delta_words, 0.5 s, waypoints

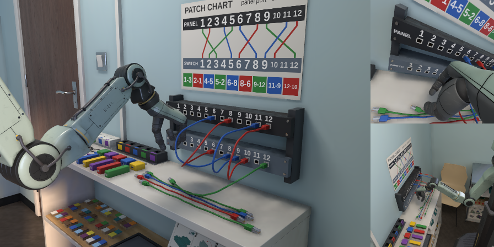R -52 275 986, -4 99 16, 94 -2 33, 8, tips 20 37 148, 21 75 150, 8 52 89, -14 49 79. Base. Camera 411, 0 20 98, 100 0 0

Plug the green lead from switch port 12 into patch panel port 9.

R right 21 down 84 near 18 tipnear 2 ccw 6 open 1t500500500i500500500m500500499r500499500 B500500501
